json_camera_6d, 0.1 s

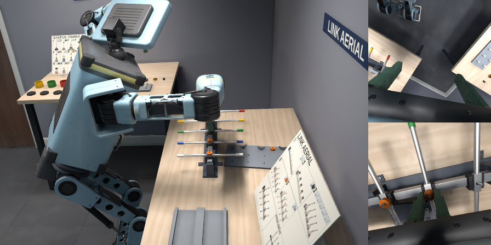R 117 18 1617, 7 89 46, 8 -46 88, 19. L -209 -387 1855, 7 89 46, -27 -43 86, 110. Base. Camera 1628, -7 -89 -46
{"right": {"position": [0.117, 0.018, 1.617], "rotation": [-0.995, 0.025, 0.097, 0.075, -0.460, 0.885], "gripper": 0.019}, "left": {"position": [-0.209, -0.387, 1.855], "rotation": [-0.961, 0.183, -0.206, -0.267, -0.425, 0.865], "gripper": 0.110}, "base": [0.000, 0.000, 0.000]}

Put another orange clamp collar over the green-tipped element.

{"right": {"position": [0.117, 0.024, 1.620], "rotation": [-0.995, 0.025, 0.097, 0.075, -0.459, 0.885], "gripper": 0.000}, "left": {"position": [-0.209, -0.387, 1.855], "rotation": [-0.961, 0.183, -0.206, -0.267, -0.426, 0.865], "gripper": 0.110}, "base": [0.000, 0.000, 0.000]}
